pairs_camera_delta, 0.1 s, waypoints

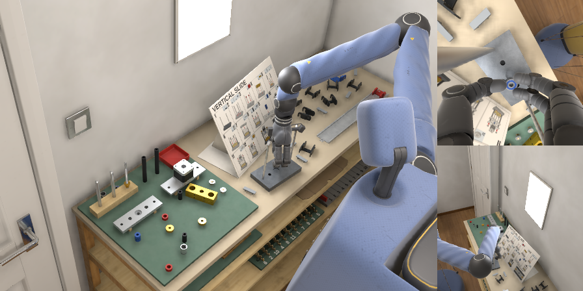R 219 57 2033, -4 79 61, 12 61 -79, 10, tips 0 -18 158, 15 15 160, -15 15 160. Base. Camera 2334, 6 -73 -68

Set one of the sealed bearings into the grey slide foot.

position x=-1 y=+14 z=+12 rotation rx=-0.1 ry=+0.1 rz=+0.7 grip=-10 thumb thumb_x=+0 thumb_y=+13 thumb_z=-8 index index_x=+0 index_y=-13 index_z=-8 middle middle_x=+0 middle_y=-12 middle_z=-7 | base forward=+0 left=+0 turn_left=+0.0
